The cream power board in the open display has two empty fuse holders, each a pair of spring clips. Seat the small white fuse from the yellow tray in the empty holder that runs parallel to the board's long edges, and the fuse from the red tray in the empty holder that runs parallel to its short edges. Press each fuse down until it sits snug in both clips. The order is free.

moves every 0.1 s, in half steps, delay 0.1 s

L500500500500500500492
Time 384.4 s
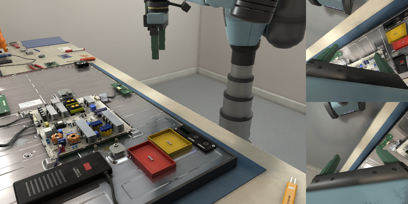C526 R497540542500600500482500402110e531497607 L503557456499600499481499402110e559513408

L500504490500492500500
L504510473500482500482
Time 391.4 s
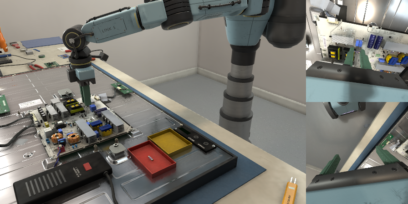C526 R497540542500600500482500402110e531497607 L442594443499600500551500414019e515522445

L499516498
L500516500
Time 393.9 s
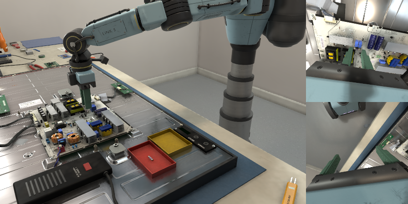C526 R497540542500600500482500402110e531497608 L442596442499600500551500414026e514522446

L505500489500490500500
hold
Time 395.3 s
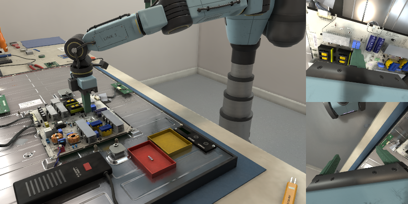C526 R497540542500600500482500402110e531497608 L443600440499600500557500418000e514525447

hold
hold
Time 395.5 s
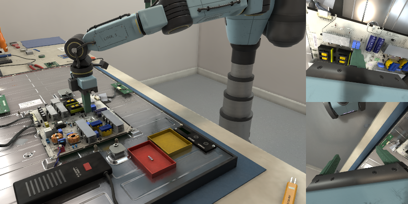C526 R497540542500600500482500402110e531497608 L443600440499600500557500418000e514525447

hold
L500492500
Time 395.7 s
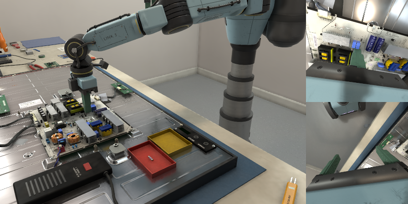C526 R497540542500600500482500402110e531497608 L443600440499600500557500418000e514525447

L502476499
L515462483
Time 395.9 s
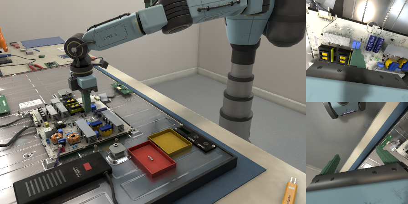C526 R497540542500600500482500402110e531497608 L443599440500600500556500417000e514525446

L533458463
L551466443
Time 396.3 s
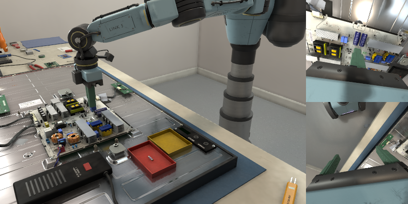C526 R497540542500600500482500402110e531497608 L451592431499600500556500417000e521518435

L569494424500500500527
L569496424
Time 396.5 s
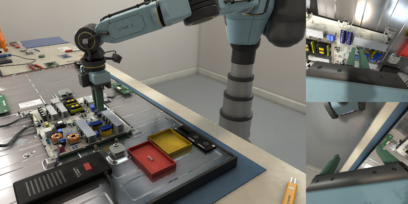C526 R497540542500600500482500402110e531497608 L459591423500600500556501417019e529516427

L569498424499500498508
L569500424
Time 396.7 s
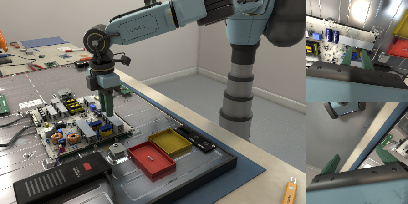C526 R497540542500600500482500402110e531497608 L466590414499600500556500417033e536516420

L569502424
L568504422
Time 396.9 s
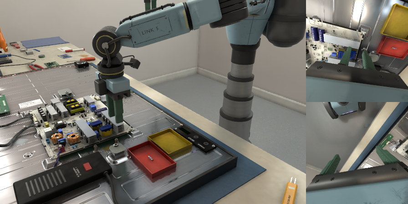C526 R497540542500600500482500402110e531497608 L474590406500600500557500418034e543516415

L568506422
L566512426
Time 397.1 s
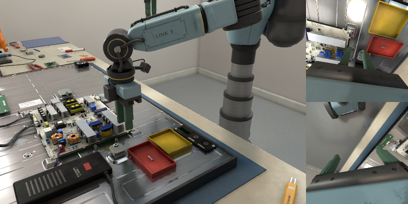C526 R497540542500600500482500402110e531497608 L482591398500600500556500417034e551517411

L563518430500502500500
L553522442
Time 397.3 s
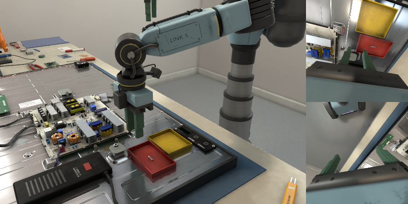C526 R497540542500600500482500402110e531497608 L489593390500600500556500417034e557519409

L542524455
L526524470
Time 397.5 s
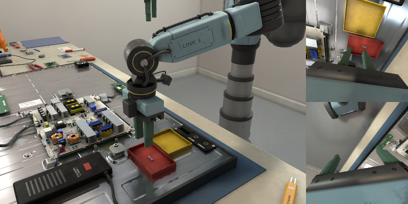C526 R497540542500600500482500402110e531497608 L494595384500600501556501417034e561520407

L513520484
L502514496
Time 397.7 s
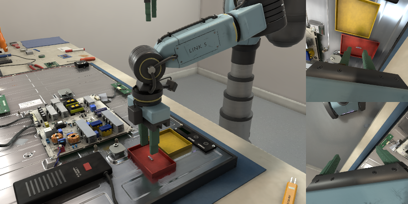C526 R497540542500600500482500402110e531497608 L497597381500600500556500417034e563520407

L500508500
hold
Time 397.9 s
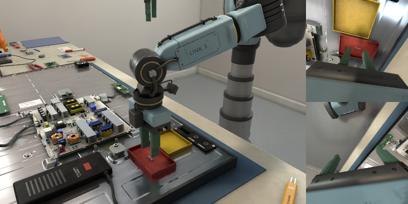C526 R497540542500600500482500402110e531497608 L497599381500600500556500417034e562520407

hold
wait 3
L502506499
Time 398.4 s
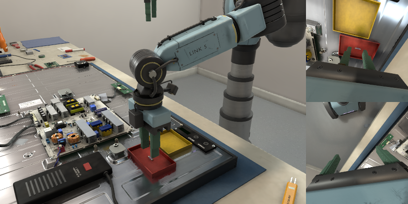C526 R497540542500600500482500402110e531497608 L497599381500600500556500417034e562520407

L503512498500500500496
L503518498
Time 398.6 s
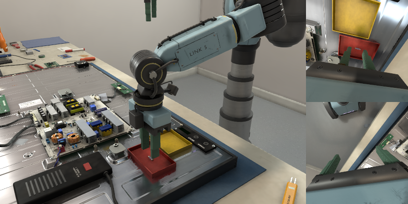C526 R497540542500600500482500402110e531497608 L497600381500600500556500417032e562520407

L502520499
L502518499
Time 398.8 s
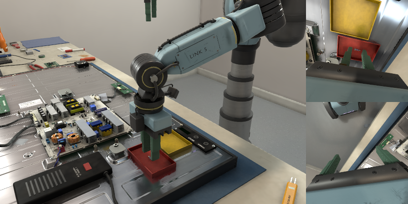C526 R497540542500600500482500402110e531497608 L498602380500600500556500417030e562521407

L500512500
hold
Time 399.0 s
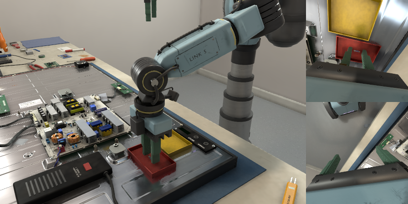C526 R497540542500600500482500402110e531497608 L498604380500600500556500417030e561521407

hold
L500500500500500500487
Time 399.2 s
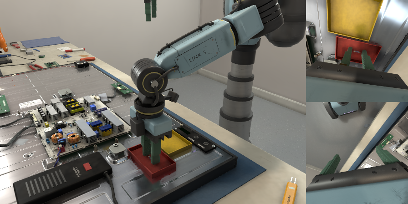C526 R497540542500600500482500402110e531497608 L498604380500600500556500417030e561521408

hold
hold
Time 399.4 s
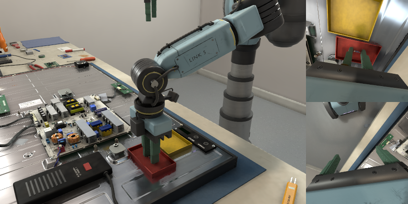C526 R497540542500600500482500402110e531497608 L498604380500600500556500417020e561521408

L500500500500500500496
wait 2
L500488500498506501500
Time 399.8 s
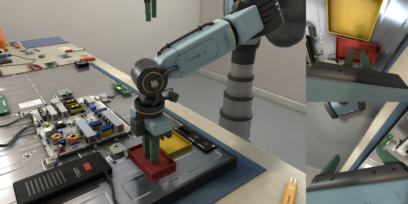C526 R497540542500600500482500402110e531497608 L498604380500600500556500417019e561521408

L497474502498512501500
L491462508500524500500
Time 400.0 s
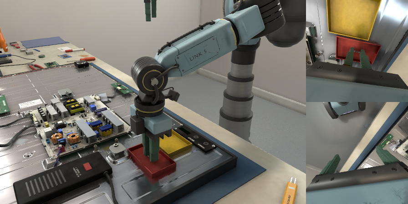C526 R497540542500600500482500402110e531497608 L497602380500600500553500415019e561521407

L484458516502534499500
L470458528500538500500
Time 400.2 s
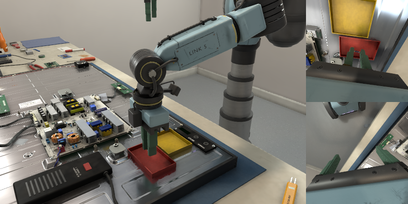C526 R497540542500600500482500402110e531497608 L496598381500600500544500410020e562520407

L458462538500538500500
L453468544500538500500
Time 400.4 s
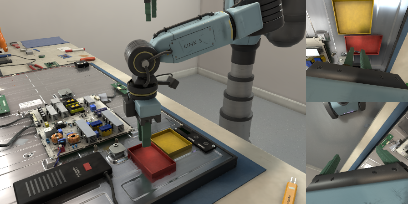C526 R497540542500600500482500402110e531497608 L493593385500600500531500405020e561520407

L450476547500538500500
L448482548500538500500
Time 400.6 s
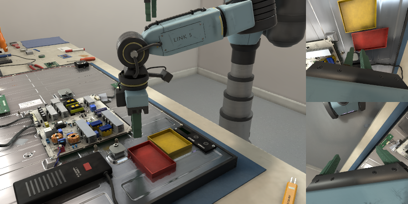C526 R497540542500600500482500402110e531497608 L487590390500600500516500401020e558519408

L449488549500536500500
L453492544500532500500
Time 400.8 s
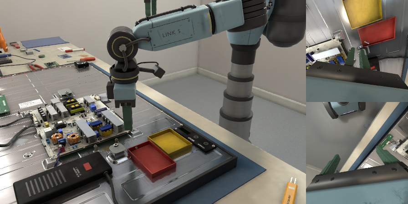C526 R497540542500600500482500402110e531497608 L481588395500600500502500400016e553518410

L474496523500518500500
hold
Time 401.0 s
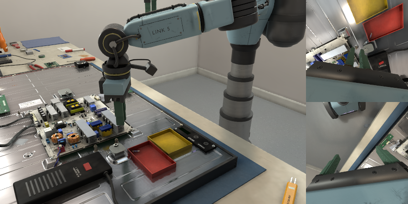C526 R497540542500600500482500402110e531497608 L477587399500600500491500400016e549518412

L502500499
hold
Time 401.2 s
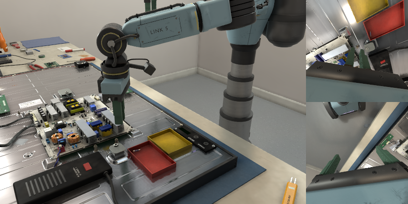C526 R497540542500600500482500402110e531497608 L477587399500600500491500400016e548518413

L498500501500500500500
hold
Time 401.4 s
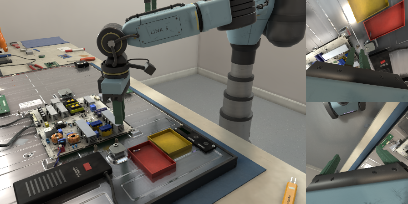C526 R497540542500600500482500402110e531497608 L477587399500600500491500400016e548518413

L502500499500502500500
L504500495500514500500
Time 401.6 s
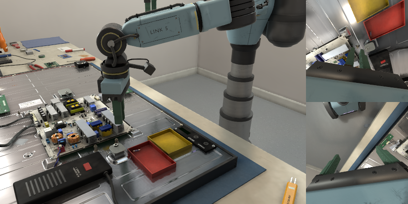C526 R497540542500600500482500402110e531497608 L476587399500600500490500400016e548518413

L507502493500528500500
L513504487500534500500
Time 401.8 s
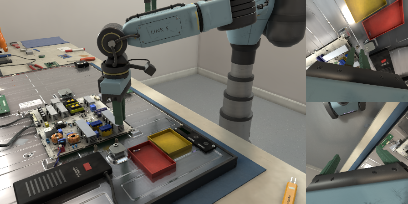C526 R497540542500600500482500402110e531497608 L477587399500600500483500401016e548518413

L519504482500534500500
L523506477500534500500
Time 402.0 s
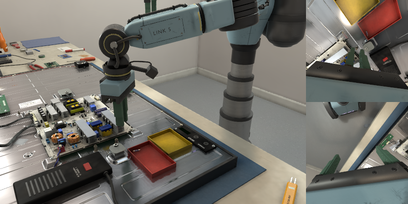C526 R497540542500600500482500402110e531497608 L479588397500600500470500404016e549518412

L527510472500534500506
L528516471498534501500
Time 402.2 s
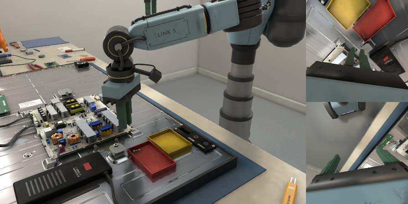C526 R497540542500600500482500402110e531497608 L481589395501600500458500409017e551518411

L527520472499534503500
L523522477501534502500
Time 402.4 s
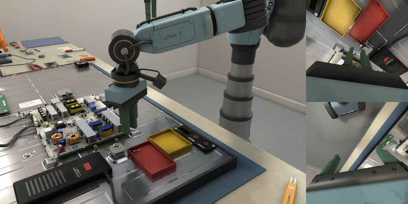C526 R497540542500600500482500402110e531497608 L485591391500600500447500415022e554519410

L518524483500534500500
L510524490500534500500
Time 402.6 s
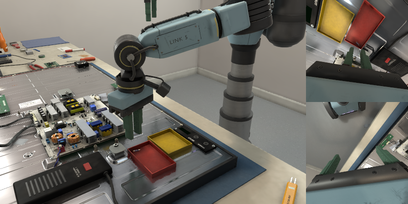C526 R497540542500600500482500402110e531497608 L487593389500600500436500423022e556520409

L507522493500532500500
L502516496500530500500
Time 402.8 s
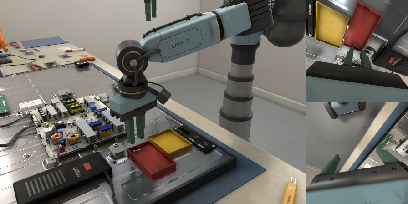C526 R497540542500600500482500402110e531497608 L488596388500600500427500432022e556520409

L502512499500526500500
L500508500498514501500
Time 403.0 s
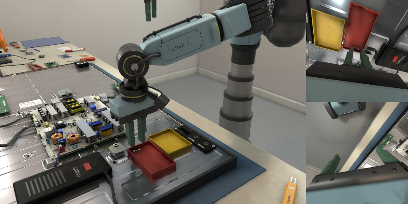C526 R497540542500600500482500402110e531497608 L488597388500600500420500440022e556520409

L500504500
L500502500500500500500
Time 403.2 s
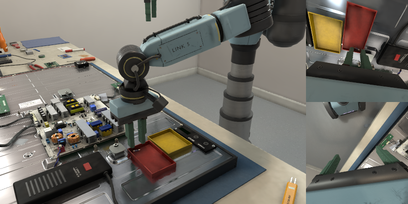C526 R497540542500600500482500402110e531497608 L488598388500600500417500443022e556521409

hold
hold
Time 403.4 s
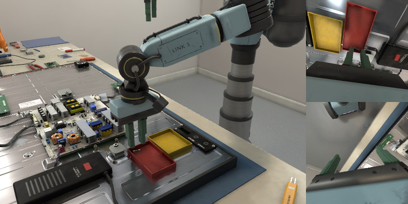C526 R497540542500600500482500402110e531497608 L488598388500600500417500444022e556521409

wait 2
L500506500500500500491
L502512499
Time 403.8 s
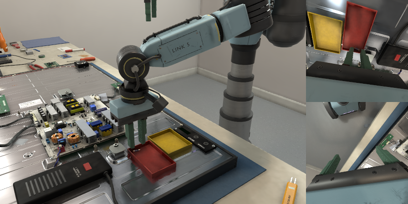C526 R497540542500600500482500402110e531497608 L488598388500600500418500443022e556521409

L502516499
L500516500
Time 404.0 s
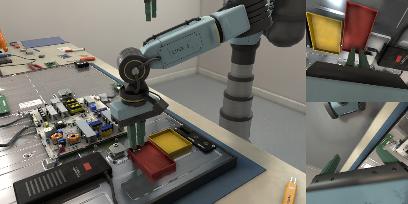C526 R497540542500600500482500402110e531497608 L488600388500600500417500443013e555521409

L500514500
L501512497
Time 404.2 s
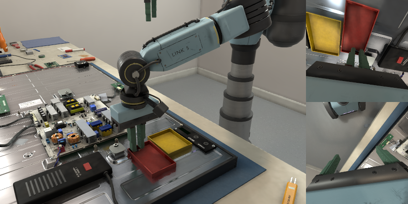C526 R497540542500600500482500402110e531497608 L488602388500600500417500444013e555521410

L499508498
L500506500
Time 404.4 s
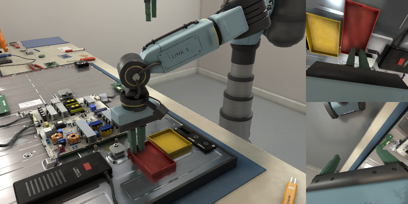C526 R497540542500600500482500402110e531497608 L488603387500600500418500443013e554522410

L504502502
L507502503
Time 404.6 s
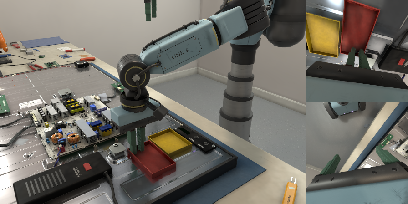C526 R497540542500600500482500402110e531497608 L488603387500600500417500444012e554522410

L507502503
L508502502
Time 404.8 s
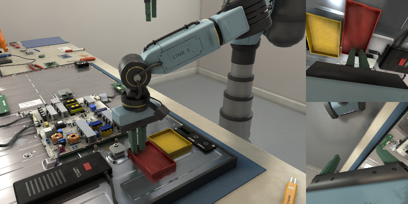C526 R497540542500600500482500402110e531497608 L489603388500600500417500444012e555522410

L510502500
L507502500
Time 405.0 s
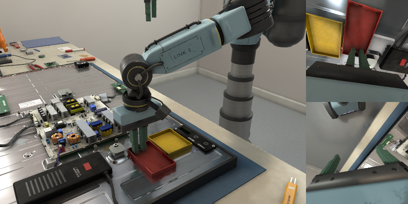C526 R497540542500600500482500402110e531497608 L490603388499600500417500444012e556521409

L504502499
hold
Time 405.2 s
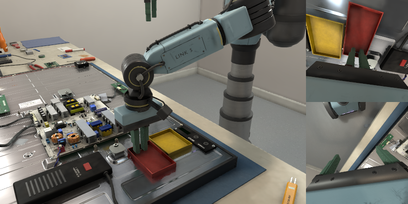C526 R497540542500600500482500402110e531497608 L490603388499600500417500444012e556521409

hold
hold
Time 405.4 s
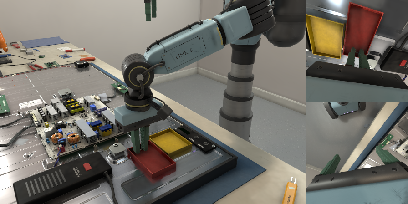C526 R497540542500600500482500402110e531497608 L490603388500600500417500444013e557521409

hold
L506502501
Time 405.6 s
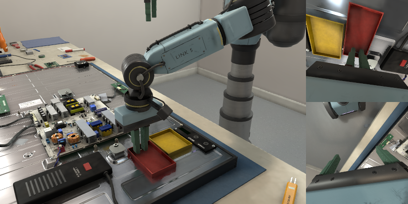C526 R497540542500600500482500402110e531497608 L490603388499600500417500444013e557521409

L509502503
L512502504
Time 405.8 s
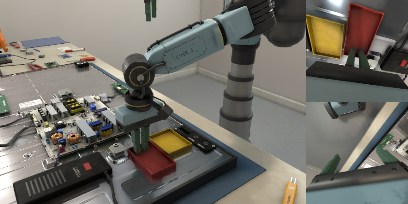C526 R497540542500600500482500402110e531497608 L491603388499600500417500444013e557521409

L514502503
L517502503
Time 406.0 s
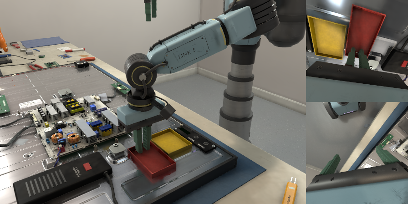C526 R497540542500600500482500402110e531497608 L492603389499600500418499443013e558521408

L517502503
L514502503
